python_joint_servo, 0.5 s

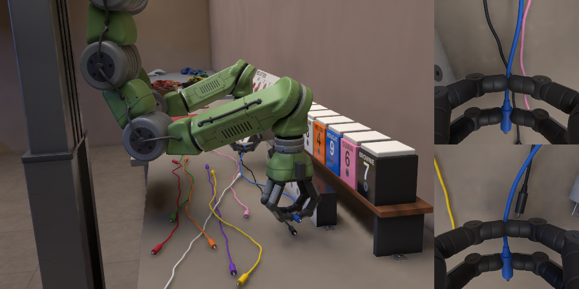R joints 21 -11 25 97 124 143 91, 398 -321 48, 0 0 -100, 98 20 0, 0, tips 18 -6 129, 18 5 130, -18 10 129, -18 -11 129. L joints 8 -12 25 98 123 143 101, 413 246 48, 0 0 -100, -97 24 0, 0, tips 19 7 131, 18 -6 131, -18 -11 130, -18 11 130. Torso joints 782. Base. Camera 137 -1213 447, 12 96 -24, 99 -14 -5
right.servo_j([0.373, -0.194, 0.428, 1.694, 2.159, 2.497, 1.584])
right.gripper.move(0.000)
right.move_thumb(0.018, -0.006, 0.129)
right.move_index(0.018, 0.005, 0.130)
right.move_middle(-0.018, 0.010, 0.129)
right.move_ring(-0.018, -0.011, 0.129)
left.servo_j([0.145, -0.211, 0.433, 1.706, 2.153, 2.503, 1.763])
left.gripper.move(0.000)
left.move_thumb(0.019, 0.007, 0.131)
left.move_index(0.018, -0.006, 0.131)
left.move_middle(-0.018, -0.011, 0.130)
left.move_ring(-0.018, 0.011, 0.130)
torso.move(0.782)
base.move(0.000, 0.000, 0.000)

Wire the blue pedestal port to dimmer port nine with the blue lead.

right.servo_j([0.310, -0.260, 0.478, 1.709, 2.169, 2.491, 1.296])
right.move_thumb(0.018, 0.013, 0.114)
right.move_index(0.018, -0.023, 0.104)
right.move_middle(-0.018, -0.018, 0.107)
right.move_ring(-0.018, 0.017, 0.107)
left.servo_j([-0.097, -0.251, 0.523, 1.701, 2.081, 2.591, 1.566])
left.move_thumb(0.019, -0.011, 0.117)
left.move_index(0.018, 0.022, 0.108)
left.move_middle(-0.018, 0.016, 0.110)
left.move_ring(-0.018, -0.015, 0.110)
